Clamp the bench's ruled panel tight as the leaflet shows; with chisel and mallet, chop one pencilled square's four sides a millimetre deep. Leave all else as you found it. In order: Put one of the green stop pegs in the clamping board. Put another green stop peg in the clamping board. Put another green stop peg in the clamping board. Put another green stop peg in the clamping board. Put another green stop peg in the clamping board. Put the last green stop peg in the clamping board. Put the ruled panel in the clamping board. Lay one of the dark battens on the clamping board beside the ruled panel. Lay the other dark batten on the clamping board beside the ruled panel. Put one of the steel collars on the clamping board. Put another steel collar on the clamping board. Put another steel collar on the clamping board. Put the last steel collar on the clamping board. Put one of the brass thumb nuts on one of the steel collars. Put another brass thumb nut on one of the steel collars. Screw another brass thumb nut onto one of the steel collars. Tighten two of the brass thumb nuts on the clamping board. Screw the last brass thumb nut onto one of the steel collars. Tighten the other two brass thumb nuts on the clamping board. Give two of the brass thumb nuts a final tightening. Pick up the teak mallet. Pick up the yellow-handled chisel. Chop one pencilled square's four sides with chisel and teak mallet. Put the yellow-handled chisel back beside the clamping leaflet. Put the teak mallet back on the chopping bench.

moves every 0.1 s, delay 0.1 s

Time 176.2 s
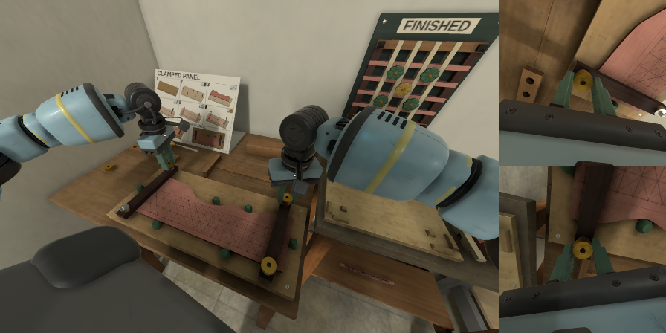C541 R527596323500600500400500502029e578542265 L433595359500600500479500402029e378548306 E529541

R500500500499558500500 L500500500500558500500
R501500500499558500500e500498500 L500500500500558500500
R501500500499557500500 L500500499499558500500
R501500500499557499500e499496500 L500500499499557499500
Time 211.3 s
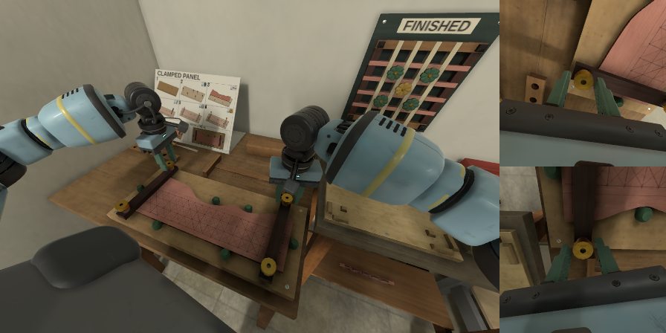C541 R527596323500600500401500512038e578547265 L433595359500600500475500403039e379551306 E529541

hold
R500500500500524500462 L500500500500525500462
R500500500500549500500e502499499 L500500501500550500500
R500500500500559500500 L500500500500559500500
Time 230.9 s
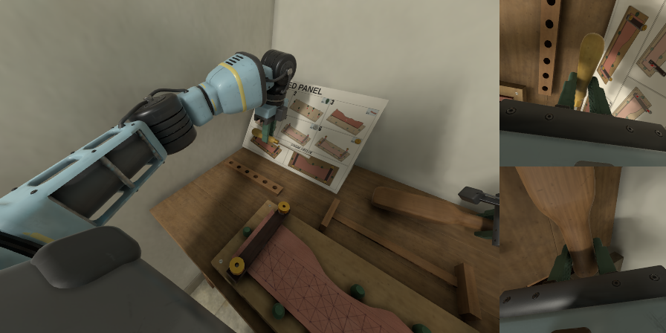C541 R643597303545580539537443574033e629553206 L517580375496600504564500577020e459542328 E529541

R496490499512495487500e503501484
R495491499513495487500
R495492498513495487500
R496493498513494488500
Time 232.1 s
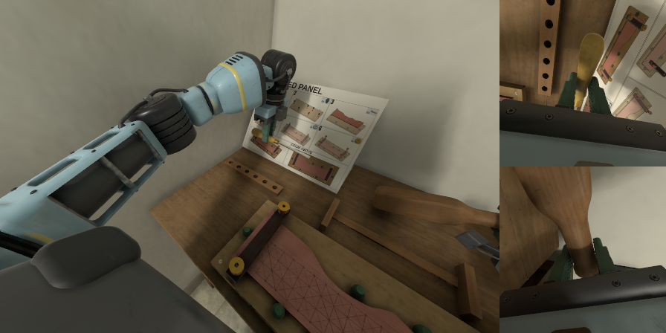C542 R639580302560519578491405530033e631558187 L516580375496600504564500577020e459542328 E529541

R500442500509503510500
R501444500510503509500
R500451500509502508500
R500462500506501507500e500487503
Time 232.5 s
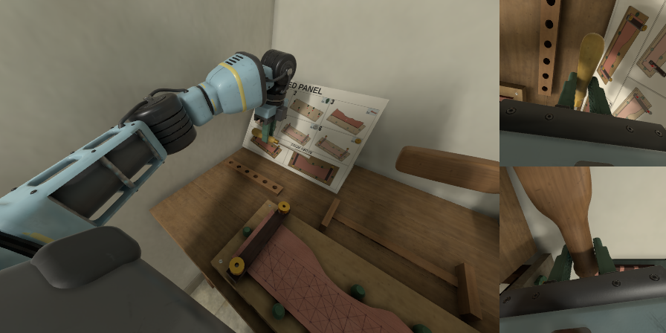C541 R639556302560516578504402518033e632552186 L517580375496600504564500577020e459542328 E529541

R500479500504501504500
R500493500503500502500
hold
R500499500
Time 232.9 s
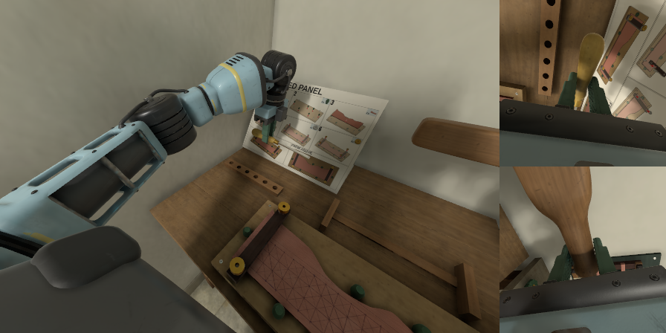C541 R639546302560515578509401512033e632549187 L517580376496600504564500577020e459542328 E529541

hold
B498498499
B495494498
B491490497
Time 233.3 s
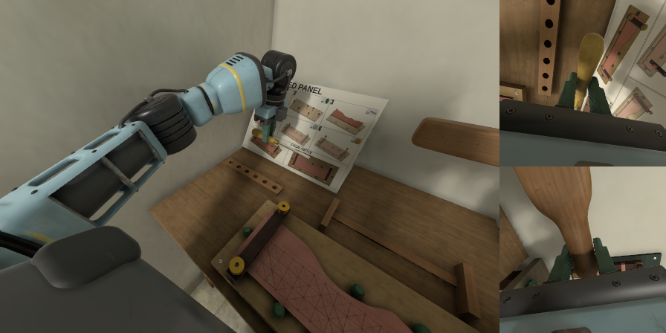C542 R639546302560515578509401512033e632549187 L517580375496600503564500577020e459542328 E529541

B488486495
B484483494
B481479493
B478476492
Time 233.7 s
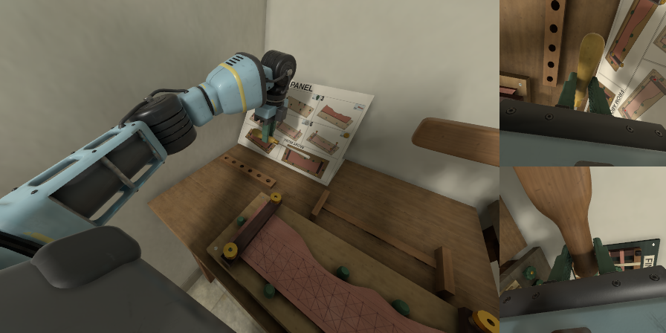C542 R639546302560515578509401512033e632549186 L517580375496600503564500577020e459542328 E529541

B475473490
B473471489
B471468489
B468466488
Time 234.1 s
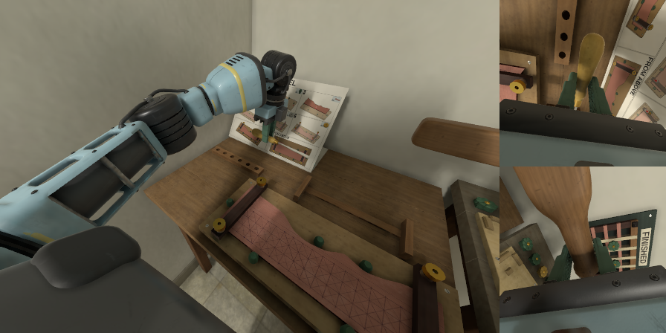C542 R639546302560515579509401512033e631549189 L517580375496600504564500577020e458542330 E529541

B467464487
B466463487
B465462487
B465462486
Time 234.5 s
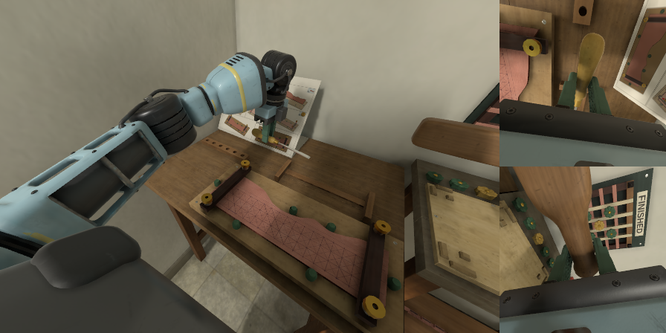C542 R639547302560515579509401512033e631549190 L517580375496600504564500577020e457542330 E529541

B465462486
B465463487
B466463487
B467464487
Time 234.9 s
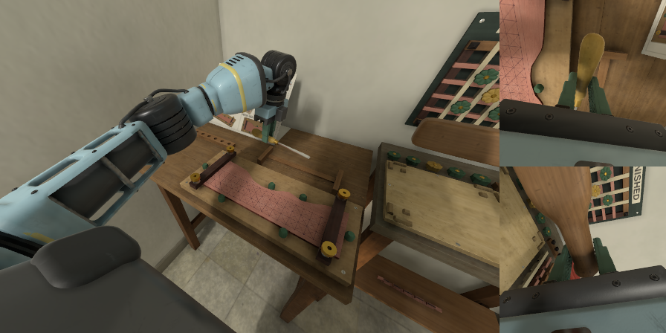C541 R639547302560515579509401512033e631549190 L517580376496600504564500577020e457542330 E529541

B469466488
B470468489
B473471489
B475473490
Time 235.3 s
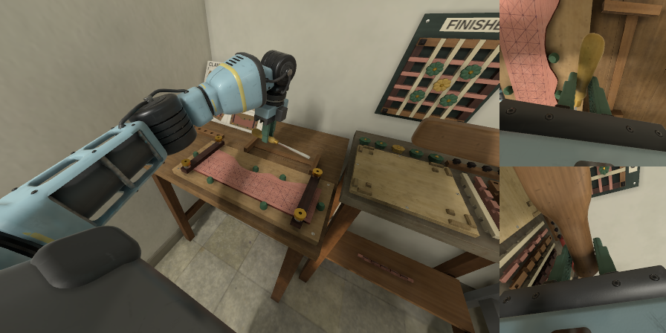C541 R639547302560515579509401512033e631549189 L517580376496600504564500577020e458542330 E529541

B478476492
B481479493
B485483494
B488487495
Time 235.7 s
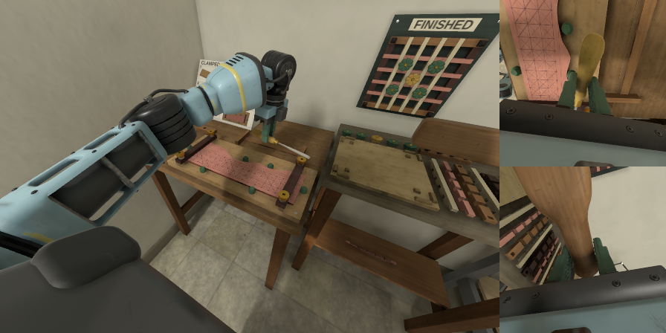C541 R639546302560515579509401512033e631549189 L517580376496600504564500577020e458542329 E529541

B491491497
B495494498
hold
R500499501
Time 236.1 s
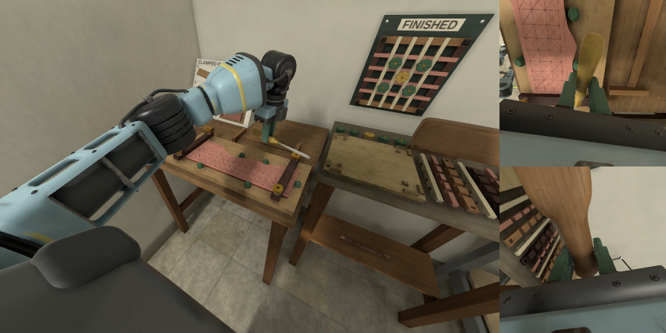C541 R639546302560515579509401512033e632549187 L517580376496600504564500577020e459542328 E529541

hold
hold
hold
hold
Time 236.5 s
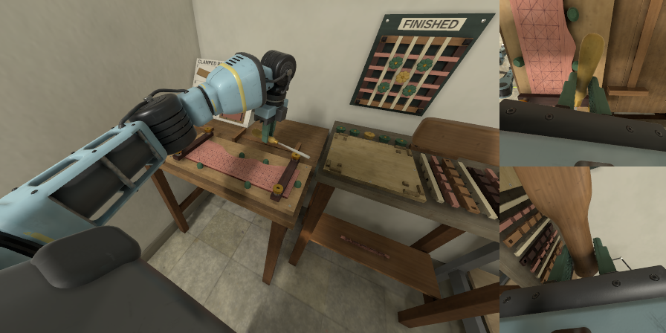C541 R639546302560515579509401512033e632549187 L517580376496600504564500577020e459542328 E529541

hold
L499498499499495499500
L498496498497489498500
L497494497495482498500
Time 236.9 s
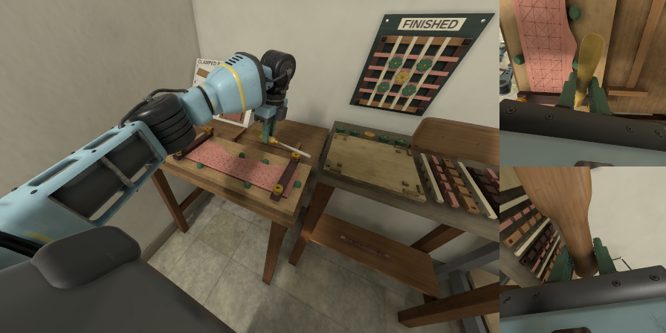C541 R639546302560515579509401512033e632549187 L516579375497600501557501582020e459542328 E529541

L497493496493477497500
L497492495492474496500
L497492495492474496500
L497492495492473496500
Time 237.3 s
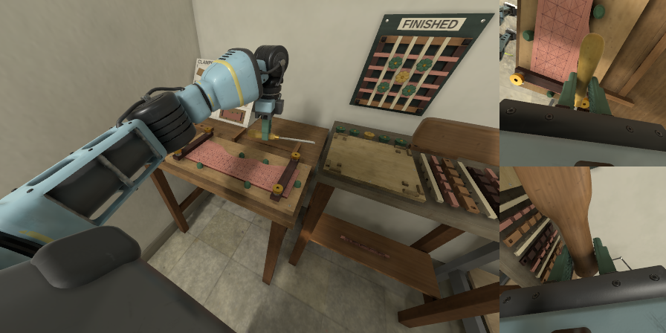C541 R639546302560515579509401512033e632549187 L515577373503600491529508595020e459542328 E529541

L497492495492473497500
L497491496492473497500
L498491496493473496500
L497492496493473496500
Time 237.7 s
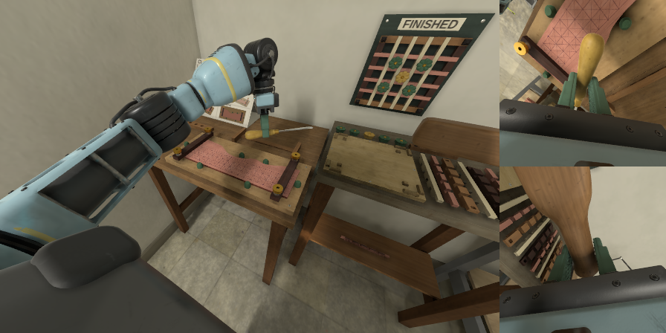C541 R639546302560515579509401512033e632549187 L514573372513598482490519598020e455542329 E529541

L497492496492474496500
L497493496492474496500
L497494496491473496500
L497495496488475498500
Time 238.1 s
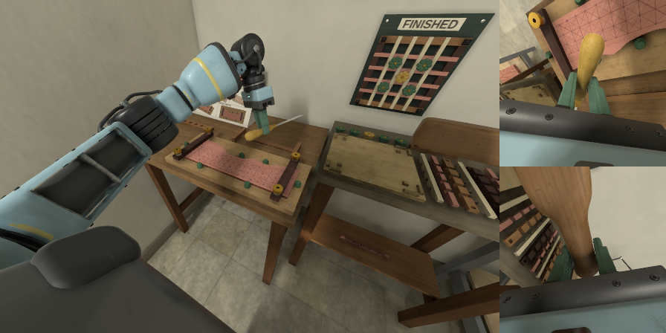C541 R639546302560515579509401512033e632549187 L513570370529593479451533581020e445545330 E529541

R498498501 L497495496484477499500
R488493508502498501500 L498497495482478499500
R476487516504495502500 L498498495482479499500
R465482523505492502500 L497497495482479499500
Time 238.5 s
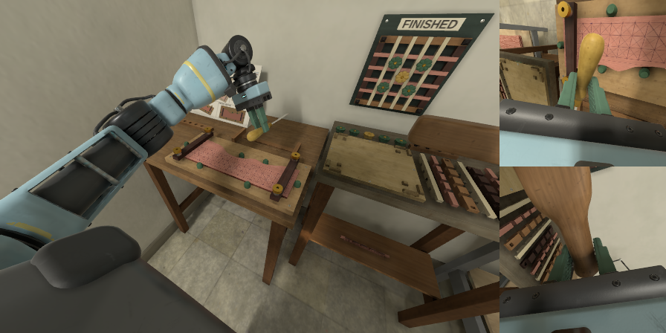C541 R634544305557514581509401511033e632549191 L512568368539586467430551550020e443548331 E529541

R460479527505491502500 L497497496481479500500
R458478529506491502500e495494534 L497497496481479500500
R457478529506491502500 L498498496481479499500
R457478529505491502500 L498498496482478499500
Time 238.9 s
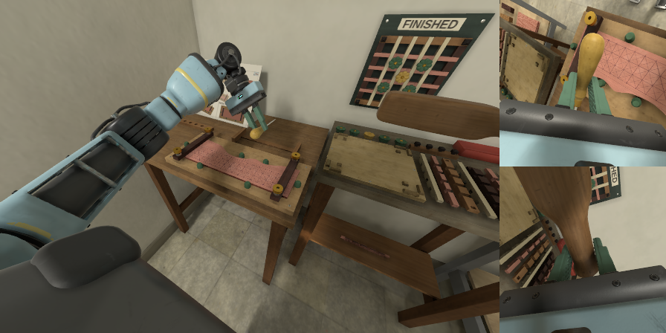C541 R619536316548509587509401506033e631548201 L511567366550577459421559515020e440550331 E529541

R456480529505491502500 L497497496481478499500
R456481529506490502500e489495533 L498496497481479499500
R456482529506490502500 L498497497481480499500
R456483529505491502500 L497496496480482499500
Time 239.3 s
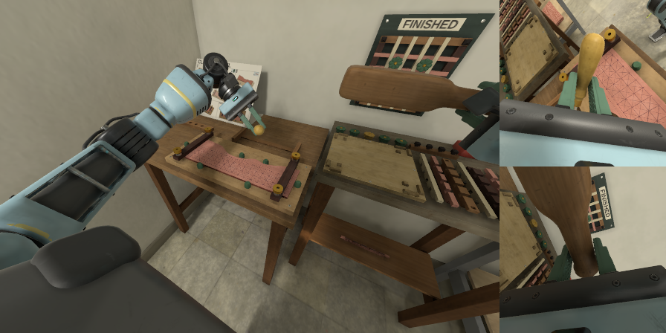C541 R597527331533503594510400500033e625545220 L510566365566563458425558468020e430558330 E529541

R455485529505491502500 L496495496477485498500
R455485530505490503500 L495494495475489497500
R455487530505489504500e480496531 L495493494474491495500
R455488529505489504500e479495529 L495492494473493495500
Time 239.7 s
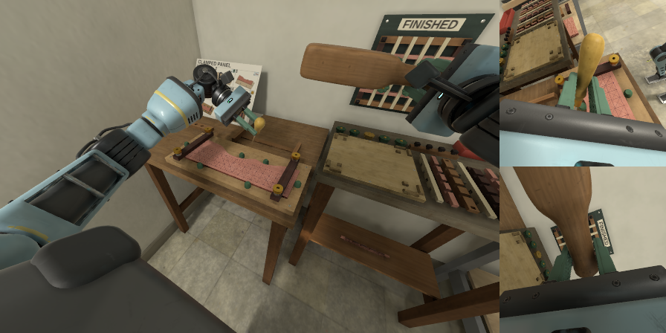C541 R578521344519497598513401495033e617544234 L508564363576543452436543436020e425564328 E529541

R454489529505489504500e476499530 L494491494473493495500
R454490529505490504500e473503531 L495491495474493495500
R455492529505490504500 L495493496474493495500
R455492529505489504500 L496494498475493495500
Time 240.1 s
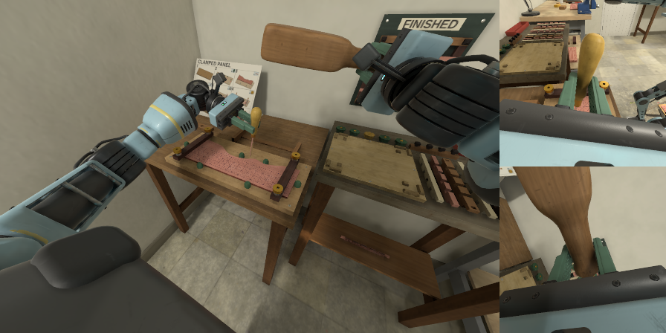C542 R558517357504491600517402491033e606544247 L506560361584517448446517418020e420570325 E529541

R456492528504490504500 L497496498479494495500
R462494524504492503500 L497503498486497497500
R471495518503493503500 L496509498493499498500
R486498510 L498510498498499499500
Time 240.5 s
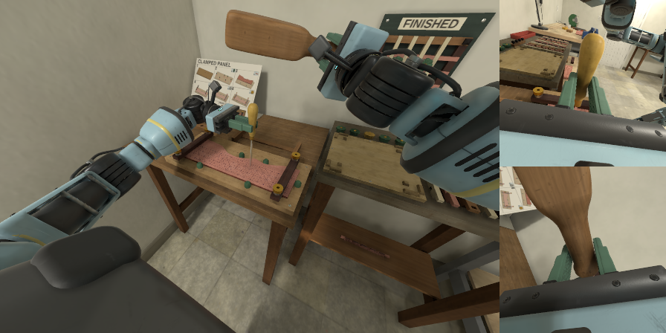C542 R543515367493486599521403488033e596545255 L504560360587502451451501413020e417575323 E529541

L500509498
L500506499
L500506500
L501508500500500502500
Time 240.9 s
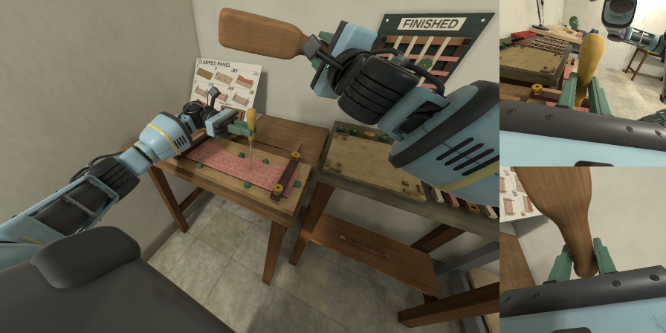C541 R541514369491485599522403488033e593545258 L504563360588500452452501412020e416577322 E529541

L501510500501500503500
R500500501499500502500 L501511500
hold
R500499501
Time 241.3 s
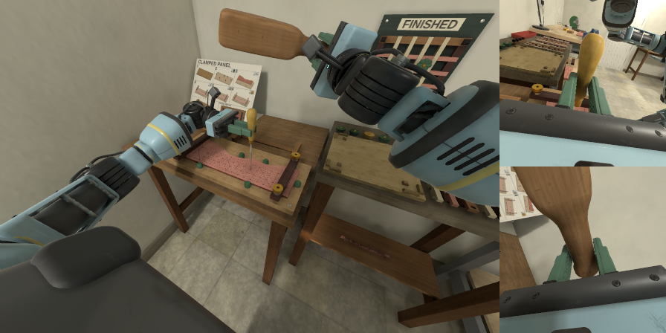C541 R541514369491486599522403488033e593545258 L504563360588501452452501412020e416577322 E529541

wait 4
R500500502
hold
R500500502
hold
hold
L500505500500500502500
L500499500500500501500
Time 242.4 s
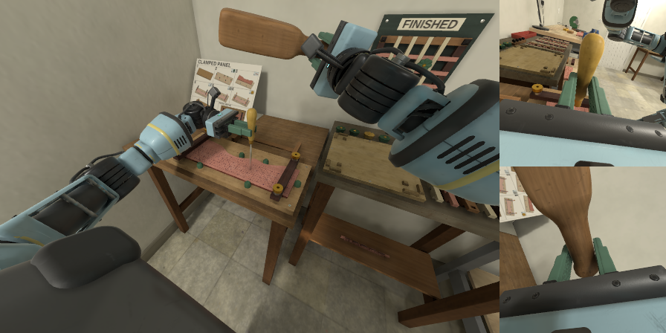C541 R541514369491486599522403488033e593545258 L504563360588501452452501412020e416577322 E529541

L499498501
L498498501500500500500
L498501500
L499504499
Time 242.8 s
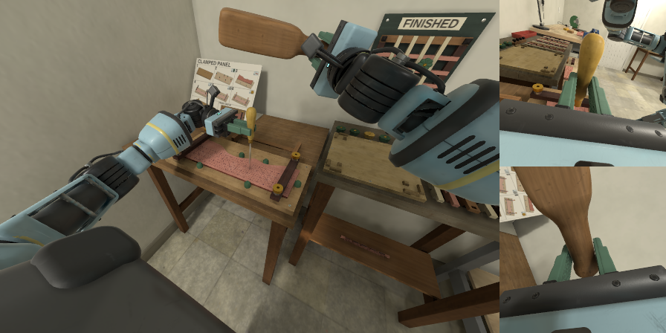C541 R541514369491486599522403489033e592545257 L503562360588501452452500412020e416576322 E529541

L500505500500500501500
L500507500501500502500
hold
hold
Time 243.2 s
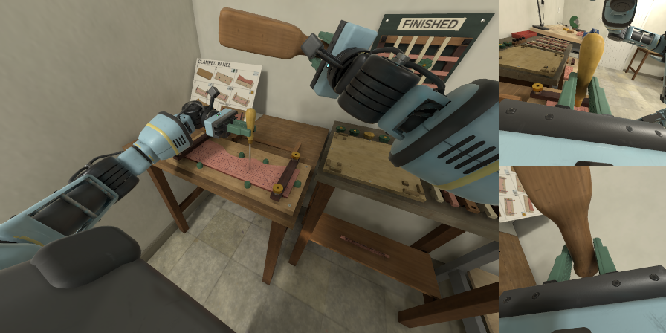C541 R541514369491486599522403488033e592545258 L503563360588501452452501412020e415577322 E529541

hold
R486573500490500482500e504511497
R477624498483501469500e501518499
R492538503496500493500
R509424507510499522500
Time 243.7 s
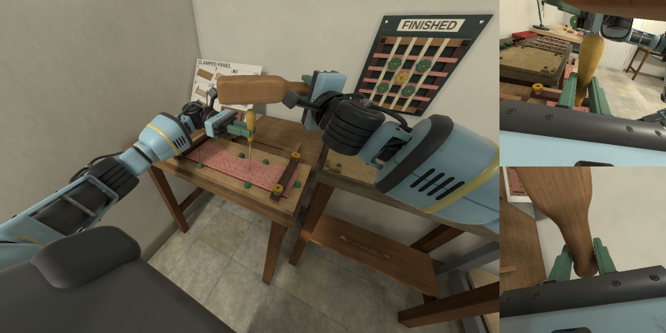C541 R536543369491501600497400501035e592551258 L503563361588501452452501412020e415577322 E529541

R503482502501500505500e500493500
R487577494488500481500
R497526500496500495500 L501507501
R512422506510499521500e498487501
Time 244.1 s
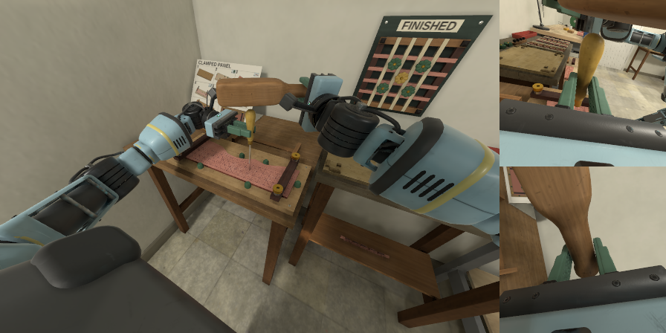C541 R535544369490501600499400501035e592552258 L503563361588501452452501412020e415577322 E529541

R504479501502500503500e502490499
R488576494489500482500e502511499
R497527501497500495500e501510499
R512424506510499521500e497488502
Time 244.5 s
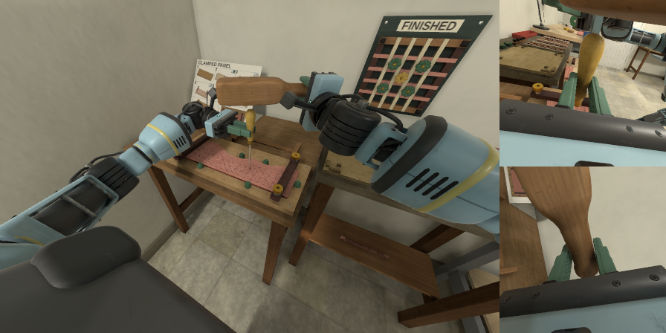C541 R535543369490502600499400502035e592551258 L503563361588501452452501412020e415577322 E529541

R504480501502500503500e501491500
R488578494489500482500e502513499
R497527501498500495500e500510500
R511423506511500521500e496489502
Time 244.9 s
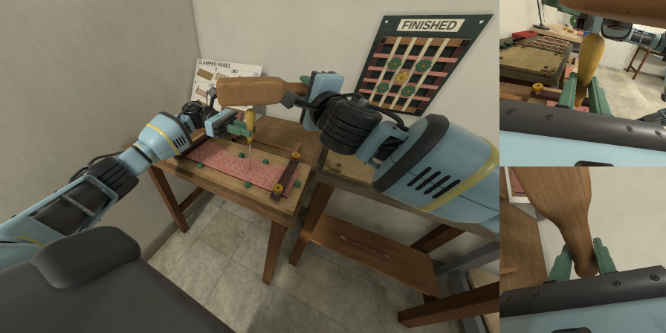C541 R536542369490502599498400501034e593549258 L503563361588501452452501412020e415577323 E529541

R503480501501500503500e501493499
R488578493489500482500e502514499
R497528500498500495500e501508500
R511424507510499521500
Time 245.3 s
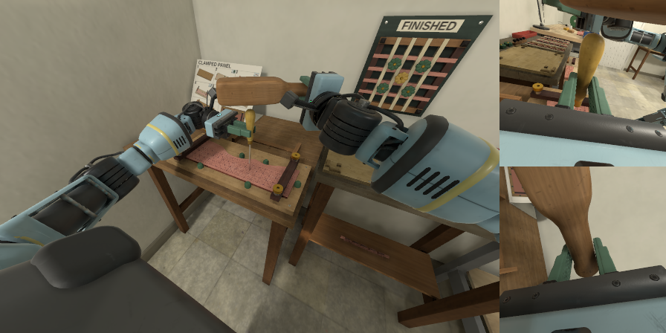C541 R536542369490501600498400501034e593550258 L503563361588501452452502412020e416577323 E529541

R503480502501500503500
R488577493489500482500e502515498
R497528500497500496500e502509498
R512424506510499522500e497487502
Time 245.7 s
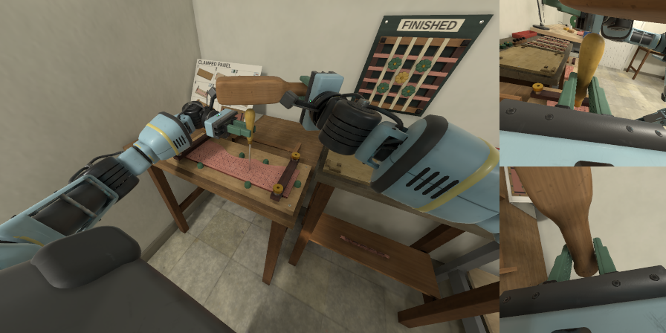C541 R535542369490501599498400501034e593550258 L503563361588501452452501412020e415577322 E529541

R503481501502500503500e501491500
R488576494489500481500
R497527501497500495500
R512424507510499522500e496487503
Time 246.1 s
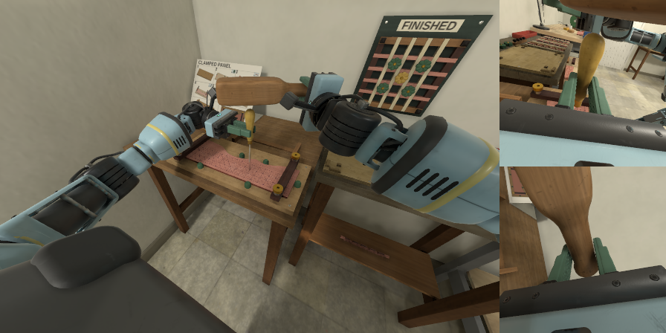C541 R536542369490501599498400501034e593550258 L503563361588501452452501412020e416577322 E529541

R503481501502500503500e501491500
R488576493489500481500e502512499
R497528500497500495500e501511499
R512424507510500522500e496488502
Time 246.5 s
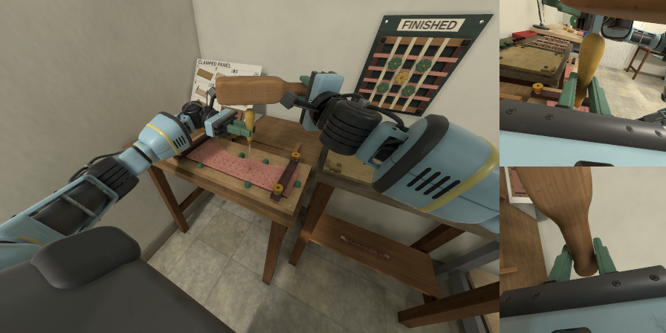C541 R535542369490501599498400501034e593549258 L503563361588501452452501412020e415577322 E529541

R503481501502500503500e501491500
R487577493489500481500e502515498
R497528500497500495500e501511499
R514411508512499525500e495485503
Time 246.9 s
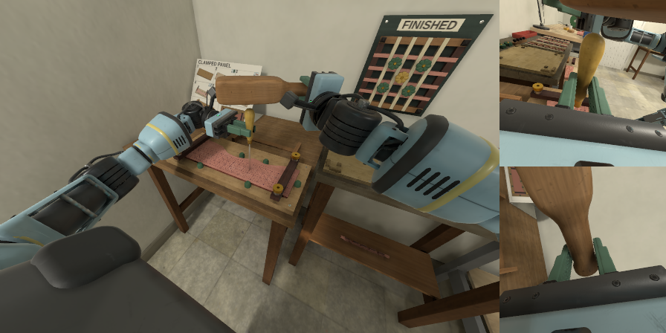C541 R536542369490502600498400501035e593550258 L503563361588501452452501412020e416577323 E529541

R515408506512499524500e495481503
R505460500
hold
R501500501500500502500
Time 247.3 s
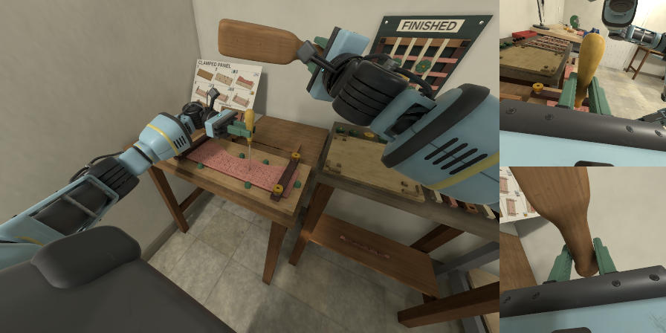C541 R539516370490487599521403489034e591546259 L503564361588501452452501412020e416577322 E529541

R500500500 L501506500
R498500497 L501501500500500501500
R497500494 L500495499499500500500
R497499495 L499493494500500501500
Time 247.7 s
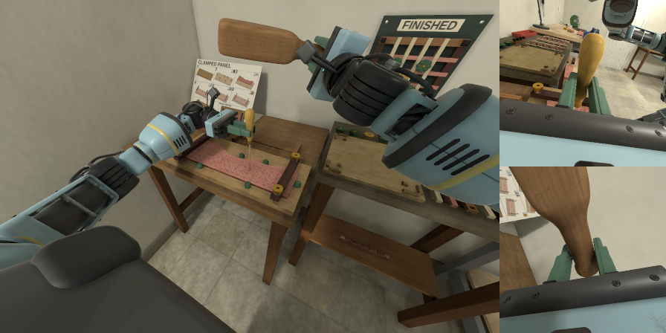C541 R539516370490486599522403489034e592546258 L503564361588502452452501412020e416577322 E529541

L497494489
L498500492501500501500
L499505497
L500506500
